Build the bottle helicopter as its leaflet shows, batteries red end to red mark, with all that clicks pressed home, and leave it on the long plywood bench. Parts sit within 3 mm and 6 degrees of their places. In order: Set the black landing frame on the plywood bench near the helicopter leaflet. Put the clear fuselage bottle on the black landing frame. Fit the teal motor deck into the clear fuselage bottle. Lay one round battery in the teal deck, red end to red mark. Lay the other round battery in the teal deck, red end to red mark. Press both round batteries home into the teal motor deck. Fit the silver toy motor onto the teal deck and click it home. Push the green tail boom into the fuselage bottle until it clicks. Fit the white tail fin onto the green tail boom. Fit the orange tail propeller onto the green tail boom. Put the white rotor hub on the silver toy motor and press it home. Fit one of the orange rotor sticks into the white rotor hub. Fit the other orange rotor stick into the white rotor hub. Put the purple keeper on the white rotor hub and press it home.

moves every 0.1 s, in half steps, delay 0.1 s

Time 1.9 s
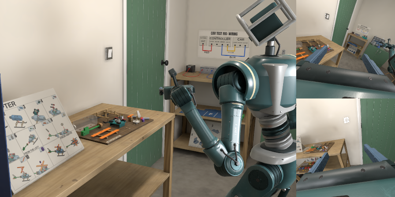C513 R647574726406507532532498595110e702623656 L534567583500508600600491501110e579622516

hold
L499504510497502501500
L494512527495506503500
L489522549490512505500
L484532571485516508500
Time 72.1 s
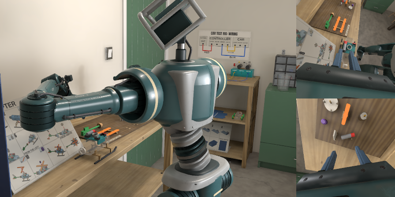C513 R487622700500600500400500497059e548572657 L439591555531573561589500455021e433555447

R482528471
R482532469502498501500
R486534477
R493532489
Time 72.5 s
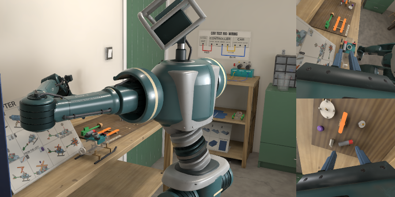C513 R483627695500600500400500495059e548575656 L439591555531573561589500455021e433555447

R497528495
R500524500
hold
R500504500
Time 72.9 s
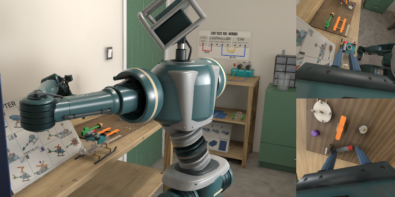C513 R482633694500600500400500495059e547578656 L439591555531573561589500455021e433555447

hold
R500500500500500500494
hold
hold
R500500500500500500494
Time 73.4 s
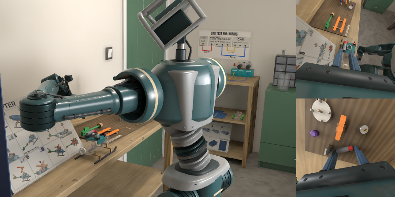C513 R482634694500600500400500495053e547578655 L439591555531573561589500455021e434555447

hold
R500500500500500500494
hold
R500500500500500500494
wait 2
R500484500 L489496488
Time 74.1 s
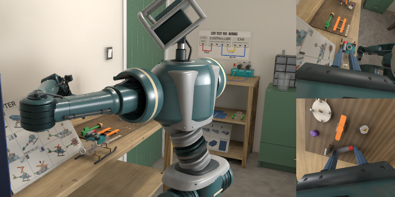C513 R482634694500600500400500495049e547578655 L439591555531573561589500455021e434555447

R498462499 L477494474
R499438496 L464490460501500503500
R498424487500506500500 L460490454
R493434460500520500500 L464492460
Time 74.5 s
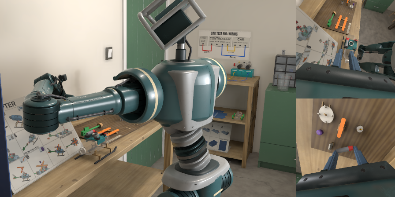C513 R482624693500600501400500496049e548575656 L434590549530573562589501455021e437555443

R485452428500532500500 L475494471
R481474406500542500500e507518498 L488496486
R479486399500546500500e502522494
R479494397500548500500e497508497
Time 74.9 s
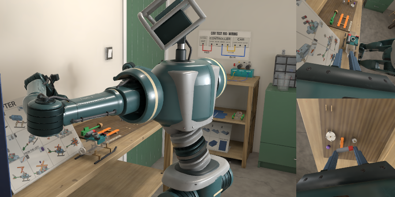C513 R479615677500600501402500521049e550574657 L429589544531573562589501455021e440556440

R478494397497548501500e493486502 L499500502
R478494395497548501500e487480502
R478494395498548499500e482484499
R478494395500548500500e474482496
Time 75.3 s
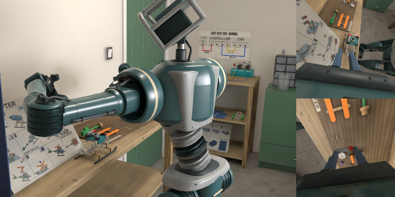C513 R475613655501600501416500554049e549573657 L429589544531573562589501455021e440556440

R479494397500548500500e464482493
R479494397498548499500e457482489
R478494397498548499500e452484485
R478492397500548500500e447478482
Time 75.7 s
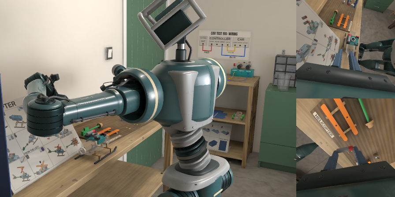C513 R470612632502600501439500579049e541570656 L429589544530573562589501455021e440556440

R479492397500548500500e444486477
R479492397500548500500e444492472
R479494397498548499500e439486467
R478492395498548499500e438480462
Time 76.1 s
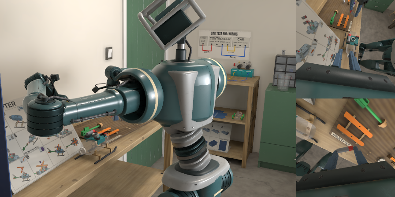C513 R466610610503600501471500596049e529566650 L429589544530573562589501455021e440556440

R479492397500548500500e436484455
R479494397500548500500
R478494397499548502500
R478492397497548501500
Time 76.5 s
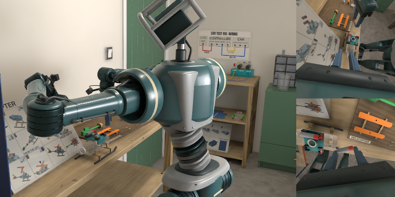C513 R462609587504600500506500600049e515563641 L429589544530573562589501455021e440556440

R479492399498548499500
R482494409498544499500
R484498422500536500500
R490508451500522500500
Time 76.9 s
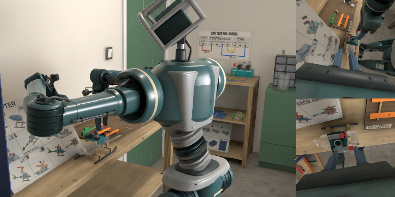C513 R457607567504600498538500592049e504563627 L429589544530573562589501455021e440556440

R496518478500510500500
R499516496
hold
R500500500499500502500
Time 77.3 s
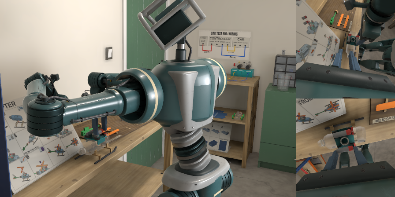C513 R457610562504600498545500589049e500564622 L429589544530573562589501455021e440556440

hold
R500500500500500500500
hold
hold
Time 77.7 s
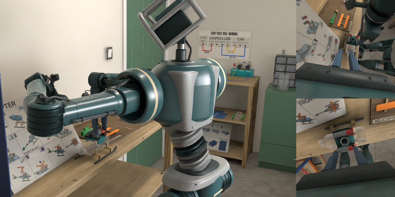C513 R457610562503600498545500589049e501564622 L429589544530573562589501455021e440556440

R502500501
R506500502501498503500
R506500502503498503500
R506500502503498503500
R504504501
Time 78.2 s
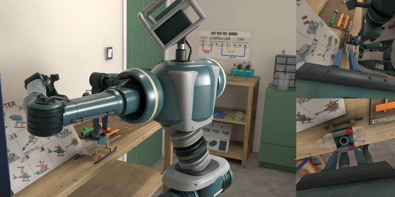C513 R457610562502600499544500590049e501564623 L429589544530573562589501455021e440556440

R502508501
R500512500
R500512500
R500508500
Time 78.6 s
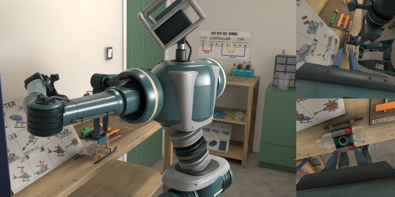C513 R458612562502600500544499590049e501565623 L429589544530573562589501455021e440556440

hold
hold
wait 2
R500500500500500500510
R500500500500500500507
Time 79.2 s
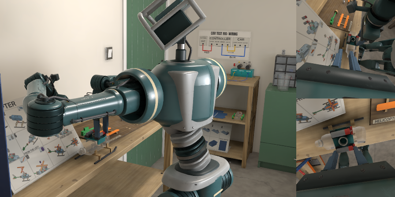C513 R458613562501600500544499590050e501565623 L429589544530573562589501455021e440556440

hold
hold
hold
hold
L500486500
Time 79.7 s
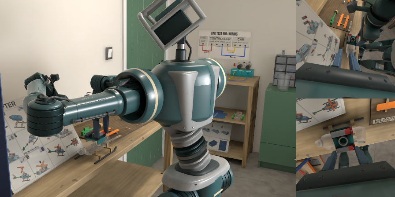C513 R458613562501600500544500590056e501565623 L429589544530573562589501455021e440556440

L500468500
L502446501
L502430501
L503418499
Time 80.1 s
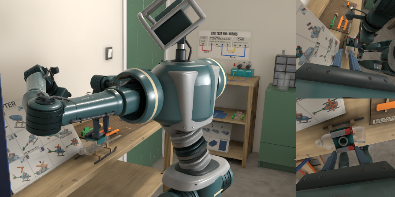C513 R458613562501600500544499590056e501565623 L429580544530573562589501455021e440555441

L502412501501500498500
L502418501
L502430501
L502450501
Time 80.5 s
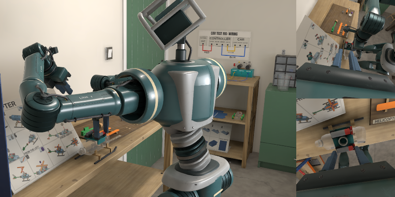C513 R458613562501600500544499590056e501565623 L430562544530573562589501455021e436554444

L500466500
L500484500
L500496500
hold
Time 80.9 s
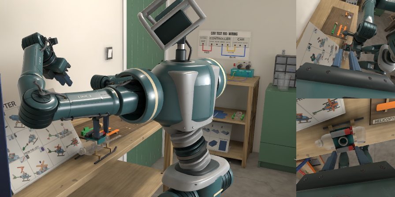C513 R458613562501600500544499590056e501565623 L430556544530573562589501455021e434552447

hold
R500482500
R500466500500498500483
R497460501500486500500
R495464503500470500500e496462499
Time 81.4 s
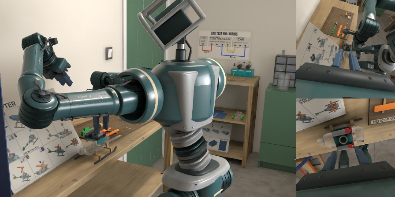C513 R458608562501600500542500591051e501563623 L430556544530573562589501455021e434552447

R492480504500454500500e496462499
R490496505500442500500e500476500
R490504505498438499500e500498500
R488504505500438500500
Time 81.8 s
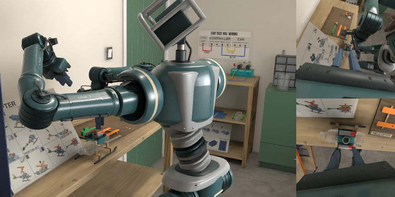C513 R456605563501600500507500600039e501557623 L430556544530573562589501455021e434553447

R490506505500438500500
R490504505500436500500
R490504505500436500500
R490504505500438500500
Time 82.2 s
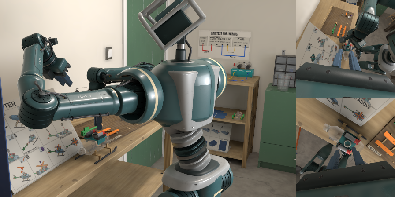C513 R454606564501600500461500592039e500557623 L430556544530573562589501455021e434552447

R490504505498438499500
R490502505498438499500
R492502506500442500500
R492502504500450500500
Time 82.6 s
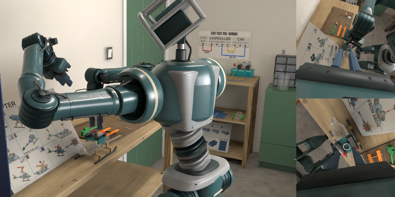C513 R452606565501600499424501565039e500557622 L430556544530573562589501455021e434552447

R493502502500464500500
R496502501500476500500
hold
hold
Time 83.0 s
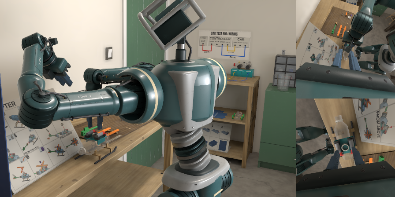C513 R451607566501600500411501545039e500557622 L430556544530573562589501455021e434552447

R500500500500500500500
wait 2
R502508501
R502516501499500502500
R501520498
R501518498
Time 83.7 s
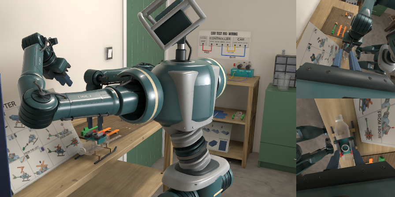C513 R451608566501600500410501544039e500558622 L430556544530573562589501455021e434552447

R500514500
R499512502
R500512500
R500516500
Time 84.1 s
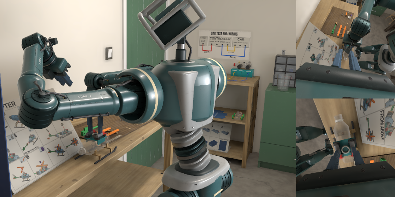C513 R451611566500600499410501544039e500559622 L430556544530573562589501455021e434552447

R500518500
R500520500
hold
hold
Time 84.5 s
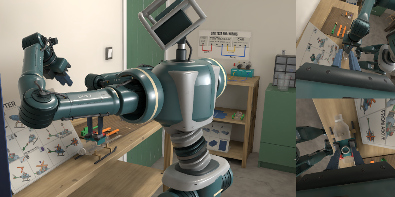C513 R451613565500600499410500544039e500560622 L430556544530573562589501455021e434552447

hold
hold
hold
hold
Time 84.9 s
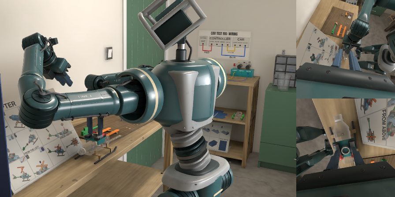C513 R451613565500600499410500544039e500560622 L430556544530573562589501455021e434552447

R502512501
R502514501
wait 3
R502498501
R502486501
R500484500
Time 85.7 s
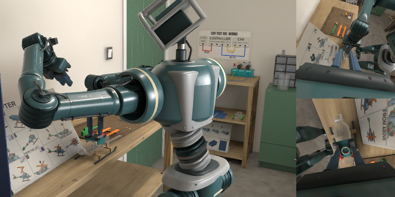C513 R451613566501600499410501544039e500560623 L430556544530573562589501455021e434552447

hold
hold
hold
hold
R502486507499500502497
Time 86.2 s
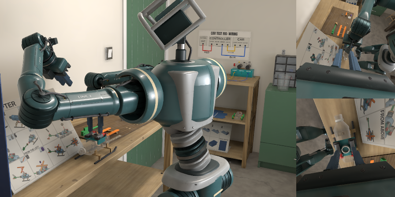C513 R451611566501600499410501544039e500559622 L430556544530573562589501455021e434552447

R505476518497504503500
R511486545494514506500
R520502571489522509500
R525510589486526512500
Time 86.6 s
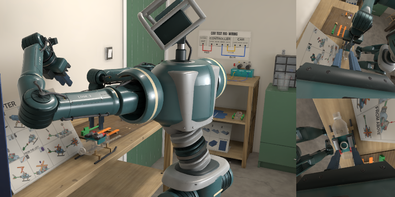C513 R452608570498600497413499548036e504558628 L430556544530572562589501455021e434552447

R528510599485528514500
R528512601483528514500
R528510601483528514500
R528510601485530514500
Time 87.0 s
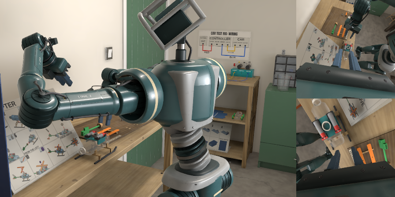C513 R457610591486598488424498566036e522563646 L430556544530572562589501455021e434552447

R525510602487530515500
R525510602487528515500
R527510603489528515500
R527510603490530518500
